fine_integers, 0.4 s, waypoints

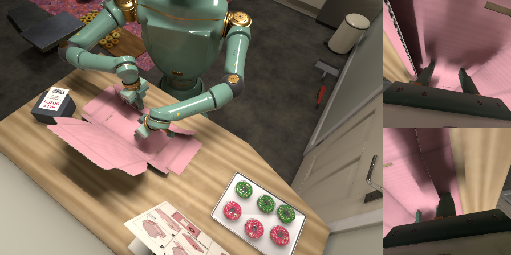R 453 -99 43, 9 19 -98, -91 41 0, 0. L 553 -66 18, -18 -45 -87, 92 -39 0, 58. Base. Camera 1021 161 873, -53 -2 -85, -18 98 8
45328,-9919,4269,-16042,24888,1701,0,55318,-6612,1803,23297,15459,-6005,5845,0,0,0

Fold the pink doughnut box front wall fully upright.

45542,-10018,3657,-16027,24955,1669,0,55173,-6600,768,23420,15449,-5971,5970,6,-9,-4
